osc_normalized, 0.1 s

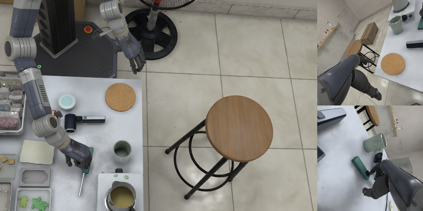R 580 -480 41, 30 -32 -90, 75 66 2, 30, tips 15 16 125, 15 78 125, 6 44 74, -10 40 66, -21 39 60. L 420 -81 147, 0 0 -100, -100 0 0, 96, tips 15 12 123, 21 -106 124, 4 -106 125, -13 -107 122, -28 -104 102. Camera 873 -707 1560, -15 38 -91, 72 68 16

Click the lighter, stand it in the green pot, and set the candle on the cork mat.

[0.000, 0.002, -0.015, 0.000, 0.000, 0.000, 0.37, 0.000, 0.000, 0.000, 0.000, 0.000, 0.000, 0.000, 0.000, 0.000, 0.000, 0.000, 0.000, 0.000, 0.000, 0.000, 0.000, 0.000, 0.000, 0.000, 0.000, 0.000, -1.00, 0.000, 0.000, 0.000, 0.000, 0.000, 0.000, 0.000, 0.000, 0.000, 0.000, 0.000, 0.000, 0.000, 0.000, 0.000]
